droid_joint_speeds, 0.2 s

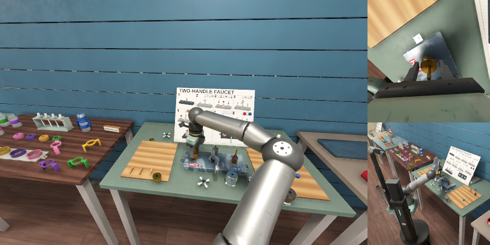R joints -90 -58 -92 97 -58 85 -16, 439 -325 72, 0 0 -100, 35 -94 0, 51. Torso joints 377. Base. Camera 4 94 594, 68 -54 -49, -62 -79 0

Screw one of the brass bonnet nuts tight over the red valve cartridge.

[0.00, -0.26, 0.24, 0.00, -0.23, 0.22, -1.91, 0.54, -0.001, 0.000, 0.000, 0.00]
